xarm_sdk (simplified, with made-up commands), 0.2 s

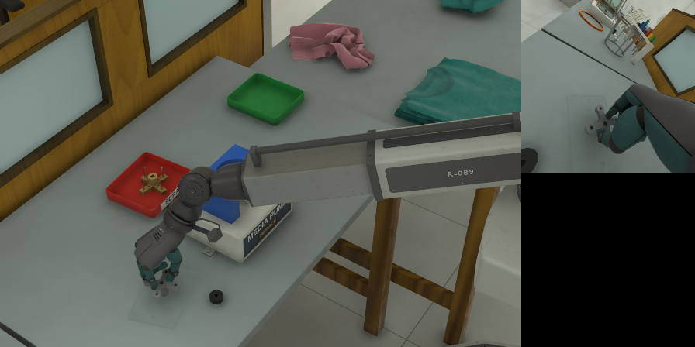R 680 419 44, 0 -1 -100, 41 91 0, 3, tips 15 30 121, 16 63 122, 6 33 82, -8 30 74, -17 31 65. Base. Camera -128 1194 1337, 43 -60 -67, -82 -57 -2
arm.set_servo_cartesian([679.6, 419.2, 44.3, -179.7, 0.3, 155.5])
arm.set_gripper_position(28)
arm.move_thumb(15.2, 30.4, 121.4)
arm.move_index(15.6, 63.4, 122.4)
arm.move_middle(6.3, 33.4, 81.6)
arm.move_ring(-8.5, 30.4, 74.3)
arm.move_little(-16.8, 31.0, 64.6)
base.move(0.0, 0.0, 0.0)

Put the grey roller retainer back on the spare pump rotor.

arm.set_servo_cartesian([679.2, 419.1, 55.9, -179.7, 0.3, 155.5])
arm.set_gripper_position(0)
arm.move_thumb(16.2, 42.4, 118.3)
arm.move_index(17.5, 52.1, 119.5)
arm.move_middle(6.3, 32.4, 77.6)
arm.move_ring(-8.5, 29.4, 70.3)
arm.move_little(-15.8, 31.0, 60.6)
